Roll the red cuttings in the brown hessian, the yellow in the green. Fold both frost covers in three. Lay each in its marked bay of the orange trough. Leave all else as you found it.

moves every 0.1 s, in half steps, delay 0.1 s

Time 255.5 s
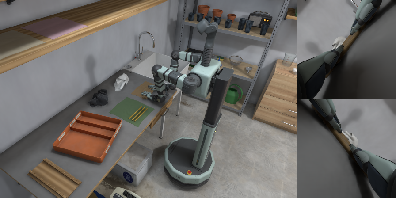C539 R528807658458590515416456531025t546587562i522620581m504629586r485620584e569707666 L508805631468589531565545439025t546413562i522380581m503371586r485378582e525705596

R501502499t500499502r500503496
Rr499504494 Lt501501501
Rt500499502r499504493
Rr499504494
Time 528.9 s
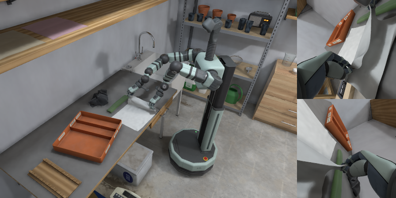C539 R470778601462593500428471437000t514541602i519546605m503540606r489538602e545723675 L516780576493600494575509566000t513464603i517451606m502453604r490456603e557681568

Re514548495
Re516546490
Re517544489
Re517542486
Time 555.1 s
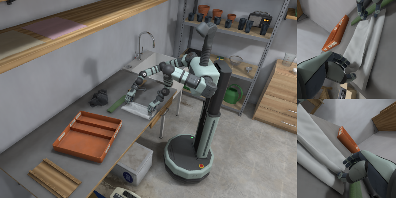C539 R471791599482594471449466421028t512519604i518560605m503559605r489560602e544741676 L515788572490599493583512554029t513481605i518439605m503440605r489440602e544688565

hold
hold
R501492499t500499500i500501500m500502500r500501500
R503484500i500500501m500501500r501500500
R503472500t500496500i500503500m500504500r500503500
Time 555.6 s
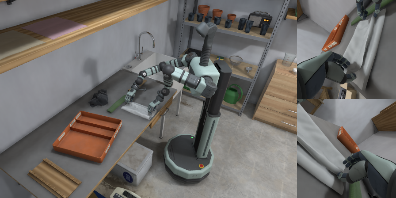C539 R470790599482594471449466421029t512519604i518560605m503560605r489560602e544741676 L515788572490599493583512554028t513481605i518440605m503440605r489440602e544688565

R504464499t500499500i500500499m500501500r500501500e497492503
R503458497t500497500i500503500m500503500r500503500e496492501
R503456497t501500500i500501500m500501500r500501500
R504452501t500497500i500504500m500503500r500504500
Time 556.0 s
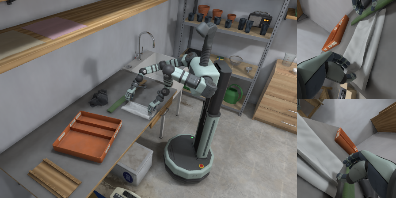C539 R471783599481594471449466421033t512516604i518562605m503563605r490563602e543739677 L515788572490599493583512554028t513481605i518440605m503440605r489440602e544688565

R507452507500502500500t500499500i500501500m500501500r500501500
R511452520499506501500t500496500i500503500m500503500r500503500
R518454536499510501500t500499500i500501500m500501500r500501500
R525458548499514501500t500496500i500503500m500503500r500503500e525476551
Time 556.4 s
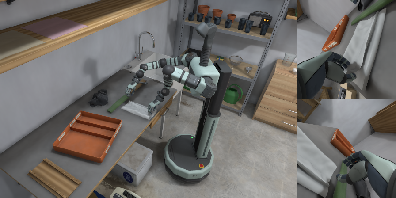C539 R472773603480594472447465423038t512514604i518565605m503565605r489565602e544735681 L515788572490599493583512554028t513481605i518440605m503440605r489440602e544688565

R527462557500518500500t500499500i500501500m500501500r500501500
R529466561499518501500t500497500i500503500m500503500r500503500
R529472564499518501500t501500500i500501500m501500500r500500499e542472557
R530476566499520501500t500497500i500503500m500503500r500503500
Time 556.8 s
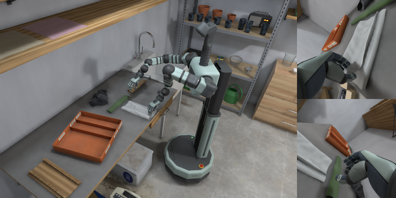C539 R477765616476593473437464431043t512512604i518567605m503567605r489567602e551731694 L515788572490599493583512554028t513481605i518440605m503440605r489440602e544687565

R530476566499520501500t500499500i500499500m500499500r501500500
R530480566500520500500t500497500i500503500m500503500r500503500
R530482566499520501500i500502500m500502500r500502500e552462545
R532484567499520501500e555460542
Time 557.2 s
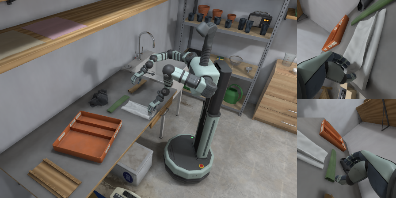C539 R483760631471593477428463442046t513510604i518569605m503569605r490569602e562724705 L515788572490599493583512554028t513481605i518440605m503440605r489440602e544687565

R530484568499518501500i499500500m500499500r499500500e557466536
R530488568500518500500t500499500i500501500m500501500r500501500
R530488568499520501500
R530490566499520501500m500501500
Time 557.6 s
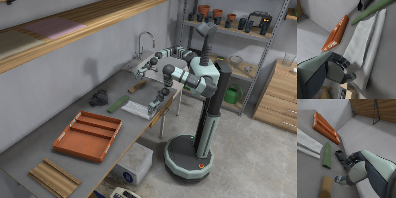C539 R489758646467592480420462453049t513509605i517570605m503570605r489570602e575716714 L515788572490599493583512554028t513481605i518440605m503440605r489440602e544687565

R529490561499520501500
R525492554500516500500
R519494543501512501500
R512496524501508501500
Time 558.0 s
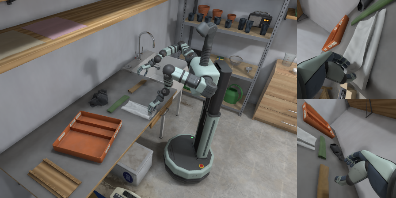C539 R494756660464592485415461464050t513508605i518571605m503571605r490571602e587708718 L515788572490599493583512554028t513481605i518440605m503440605r489440602e544688565

R506498509500504500500
hold
hold
R503498497
